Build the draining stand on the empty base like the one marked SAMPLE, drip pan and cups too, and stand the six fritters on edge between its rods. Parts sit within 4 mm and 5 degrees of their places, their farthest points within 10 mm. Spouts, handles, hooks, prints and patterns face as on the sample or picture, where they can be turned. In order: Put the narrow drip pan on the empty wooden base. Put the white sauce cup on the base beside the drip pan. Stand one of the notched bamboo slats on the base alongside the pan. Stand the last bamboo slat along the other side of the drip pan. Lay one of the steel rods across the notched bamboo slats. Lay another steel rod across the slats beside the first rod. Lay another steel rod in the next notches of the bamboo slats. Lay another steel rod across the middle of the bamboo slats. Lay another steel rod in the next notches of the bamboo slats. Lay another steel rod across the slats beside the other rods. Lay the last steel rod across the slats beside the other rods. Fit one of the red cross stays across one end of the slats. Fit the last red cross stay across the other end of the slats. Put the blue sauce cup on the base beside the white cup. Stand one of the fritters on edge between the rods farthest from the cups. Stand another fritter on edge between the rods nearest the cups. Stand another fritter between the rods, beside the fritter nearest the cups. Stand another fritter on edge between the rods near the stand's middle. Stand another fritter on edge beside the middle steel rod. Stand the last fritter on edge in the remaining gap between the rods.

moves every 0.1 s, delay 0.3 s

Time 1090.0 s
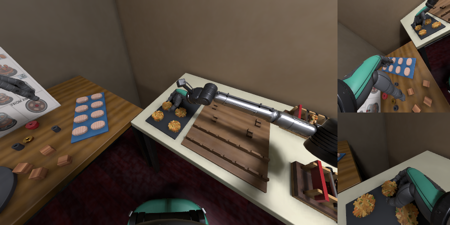C548 R502601354441580497494500600033t515514624i515579625m506543569r490540561l479539556e601559279 L400550298500600501459501409096t515512623i521394624m504394625r487393622l472396602e382512194

R500483500m500501499r500501499l500501499
R507473498500501499500
R518470494500502495500
R533472490500504491500
R544480486500506488500
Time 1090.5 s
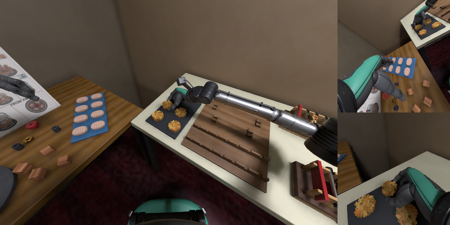C548 R502598354441580497494500600032t515514624i515579625m506544567r490541560l479540555e601558280 L400550298500600501459501409096t515512623i521394624m504394625r487393622l472396602e382512194

R551487484500507486500
R554489483499507485500e526479476
R554490484499507485500e523479476
R554490484498507485500
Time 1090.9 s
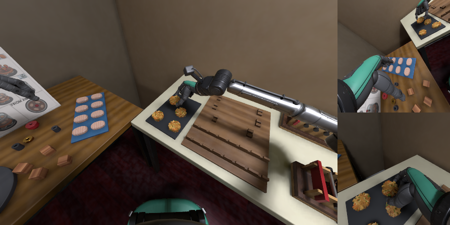C548 R517588349451587500500500600033t515514624i515579625m506544567r490541560l479540554e611550273 L400550298500600501459501409096t515512623i521394624m504394625r487393622l472396602e382512194

R553490484498507485500
R554490484498507485500
R554491484498507485500
R554491484497507485500
